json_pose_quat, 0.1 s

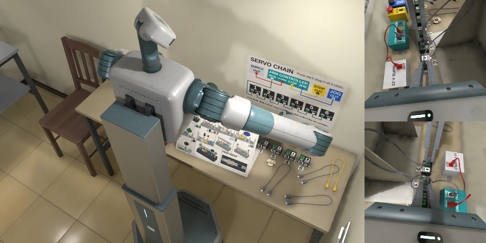R 467 -271 53, 0 57 -82, 100 0 0, 14. L 468 -153 54, -1 -61 -79, -100 1 0, 14. Base. Camera -663 -660 1528, 52 40 -75, 53 -84 -8
{"right": {"position": [0.467, -0.271, 0.053], "rotation": [0.210, -0.673, -0.677, -0.211], "gripper": 0.014}, "left": {"position": [0.468, -0.153, 0.054], "rotation": [0.230, 0.667, -0.672, 0.224], "gripper": 0.014}, "base": [0.000, 0.000, 0.000]}

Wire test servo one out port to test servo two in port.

{"right": {"position": [0.467, -0.271, 0.054], "rotation": [0.211, -0.673, -0.677, -0.211], "gripper": 0.000}, "left": {"position": [0.469, -0.153, 0.054], "gripper": 0.000}}
